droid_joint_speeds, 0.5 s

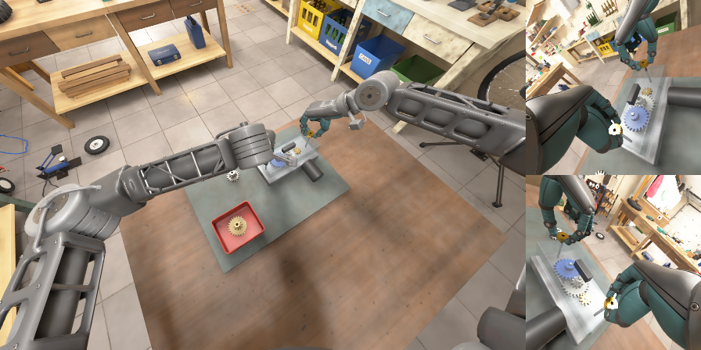R joints 106 55 -113 96 109 -45 -18, 589 -222 121, -1 0 -100, 64 77 -1, 16, tips 15 32 124, 24 64 125, 6 62 125, -11 43 56. L joints 76 19 -77 105 46 -85 65, 514 -60 122, -1 -1 -100, -96 29 1, 17, tips 15 -31 124, 24 -61 126, 6 -64 125, -10 -43 57. Torso joints 374. Base. Head -8 64. Camera 222 -8 597, 44 -6 -90, -13 -99 0

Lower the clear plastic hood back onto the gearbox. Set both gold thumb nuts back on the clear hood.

[-0.02, 0.00, 0.00, 0.00, -0.01, 0.02, 0.00, 0.99, 0.000, 0.000, 0.000, 0.000, 0.000, 0.000, 0.000, 0.000, 0.000, 0.000, 0.000, 0.000, -0.01, 0.00, -0.01, 0.00, -0.02, 0.01, 0.00, 0.98, 0.000, 0.000, 0.000, 0.000, 0.000, 0.000, 0.000, 0.000, 0.000, 0.000, 0.000, 0.000, 0.000, 0.000, 0.000, 0.000, 0.00, 0.00]
